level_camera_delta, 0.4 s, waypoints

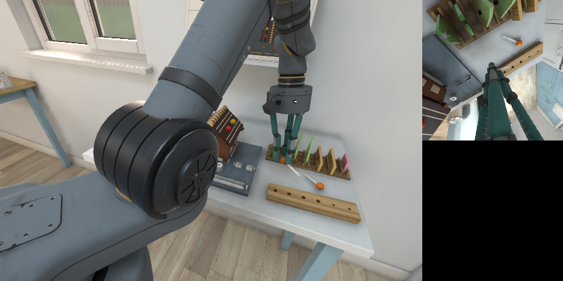R 215 347 432, 7 97 -22, 99 -9 -10, 21. Base. Camera 1248, 1 56 83, 100 -1 0

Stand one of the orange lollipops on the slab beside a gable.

R414409510542499531495 B500500500
